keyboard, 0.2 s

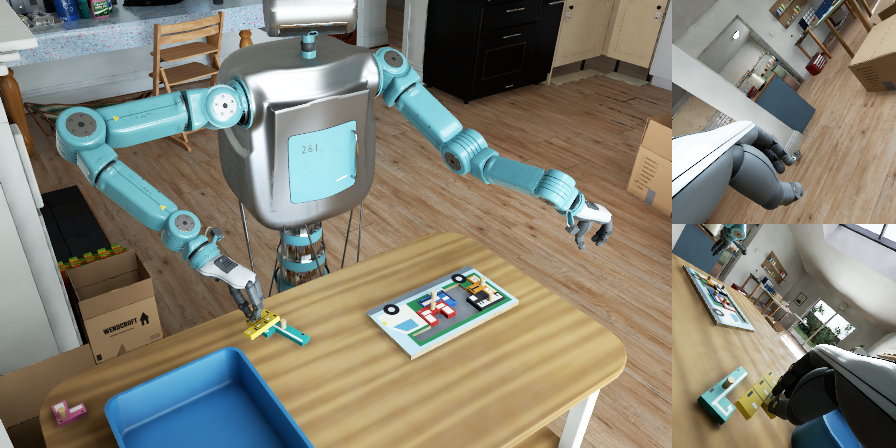R -174 816 930, 25 95 -16, 81 -30 -51, 5, tips 16 36 125, 21 55 125, 4 56 125. L 616 811 1180, 15 97 17, -96 19 -22, 25, tips 15 -27 124, 22 -67 125, 4 -67 126. Base. Camera 1706, 0 54 84, 100 0 0

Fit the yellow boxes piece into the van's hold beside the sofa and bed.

R> d41 w10 e2 x5 thumb -1 0 0
